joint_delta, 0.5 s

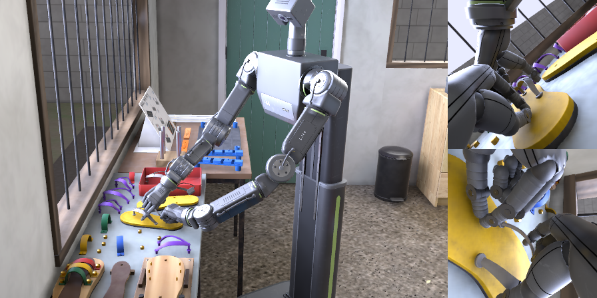R joints 29 11 -47 71 -8 -50 6, 597 -93 34, 31 -43 -85, 81 59 0, 47, tips 12 -2 104, 12 79 105, 5 36 62, -8 34 55, -18 33 50. L joints 32 4 -38 36 122 -45 -115, 554 -32 20, 25 -57 -78, -31 72 -62, 0, tips 13 -41 101, 13 -50 106, 5 -37 62, -8 -34 55, -18 -33 50. Torso joints 841. Base. Camera 1232 1521 894, -47 -81 -34, -87 50 1

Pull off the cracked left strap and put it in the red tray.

R503500500495505503496475t502529498i502471497m500500498r500500498l501500499 L510486506460503491477524t500537506i500502500r500500501l500500500 T499 B500500500
